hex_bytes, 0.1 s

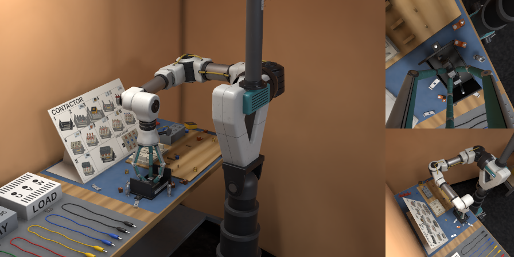R -138 1025 1769, 2 100 -2, -5 -1 -100, 27, tips 0 -17 199, 21 12 200, -16 10 200. Base. Camera 1886, 1 42 91, 100 -2 0

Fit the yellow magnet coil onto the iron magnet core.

800800800800800800CB18008008007F17F4800800800800800800800
